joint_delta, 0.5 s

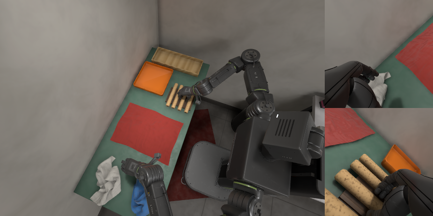R joints 89 77 -103 134 46 -64 68, 430 -277 833, 0 0 -100, 100 0 0, 31, tips 12 18 105, 18 61 105, 3 61 105, -10 61 102, -23 64 92. L joints 123 57 -116 114 75 -64 61, 523 215 982, 1 1 -100, -100 0 -1, 81, tips 13 10 103, 18 -89 104, 3 -90 105, -11 -90 102, -24 -88 86. Torso joints 607. Base. Camera 383 213 1783, 15 -36 -92, -93 -36 -1

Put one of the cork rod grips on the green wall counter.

R495499498499491501508498t500502500i500498500m500498500r500497500l500497500 B500500500
